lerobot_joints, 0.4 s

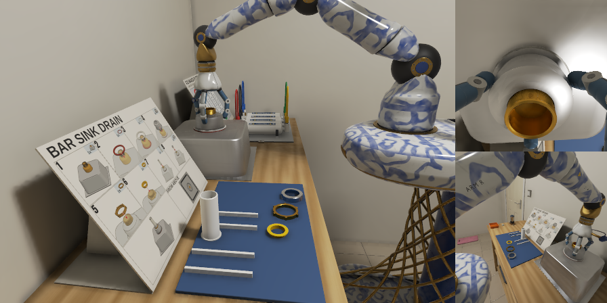R joints 6 50 -3 63 3 66 -155, 650 -82 968, 1 1 -100, -82 57 0, 89, tips 0 -53 146, 46 26 146, -45 26 146. Torso joints 567. Base. Camera 433 873 1202, 15 -92 -35, -99 -15 -4
{"j1.pos": 6.5, "j2.pos": 50.4, "j3.pos": -3.2, "j4.pos": 62.9, "j5.pos": 3.3, "j6.pos": 66.5, "j7.pos": -155.4, "grip.pos": 63, "thumb_x.pos": 0.0, "thumb_y.pos": -53.1, "thumb_z.pos": 146.3, "index_x.pos": 46.2, "index_y.pos": 26.1, "index_z.pos": 146.4, "middle_x.pos": -44.8, "middle_y.pos": 25.6, "middle_z.pos": 146.4, "t1.pos": 566.6, "forward.pos": 0.0, "left.pos": 0.0, "turn_left.pos": 0.0}

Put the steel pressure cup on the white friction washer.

{"j1.pos": 6.5, "j2.pos": 50.5, "j3.pos": -3.2, "j4.pos": 63.0, "j5.pos": 3.2, "j6.pos": 66.2, "j7.pos": -155.4, "grip.pos": 69, "thumb_x.pos": 0.0, "thumb_y.pos": -57.9, "thumb_z.pos": 146.4, "index_x.pos": 50.8, "index_y.pos": 28.6, "index_z.pos": 146.3, "middle_x.pos": -49.9, "middle_y.pos": 28.5, "middle_z.pos": 146.4, "t1.pos": 566.6, "forward.pos": 0.0, "left.pos": 0.0, "turn_left.pos": 0.0}
